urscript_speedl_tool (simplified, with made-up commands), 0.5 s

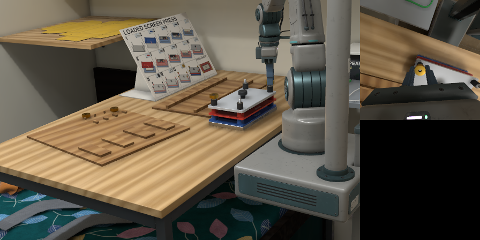R 269 512 1829, 0 100 0, -20 0 -98, 27. Base. Camera 1461, -2 33 94, 100 7 0

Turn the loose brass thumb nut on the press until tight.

speedl(in_tool([0.001, 0.000, 0.000, 0.01, -0.01, 1.74]), a=5)
rq_move(252)
set_base([0.000, 0.000, 0.000])
